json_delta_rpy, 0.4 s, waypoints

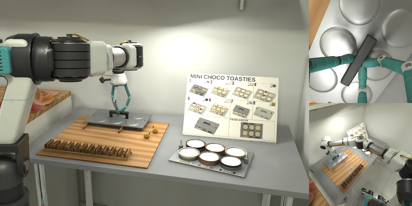R 749 -284 820, 0 0 -100, 96 -29 0, 9, tips 0 -18 198, 4 7 196, -4 7 196. Base. Camera -870 -398 1421, 95 -4 -32, -3 -100 1

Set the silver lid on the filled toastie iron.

{"arm": {"position": {"x": -0.7, "y": 1.0, "z": 15.5}, "rotation": {"roll": 0.0, "pitch": 0.0, "yaw": 0.1}, "grip": 0.26, "thumb": {"thumb_x": 0.0, "thumb_y": 42.4, "thumb_z": -20.0}, "index": {"index_x": -21.9, "index_y": -33.1, "index_z": -18.0}, "middle": {"middle_x": 21.0, "middle_y": -32.1, "middle_z": -17.0}}, "base": {"forward": 0.1, "left": 0.0, "turn_left": 0.0}}
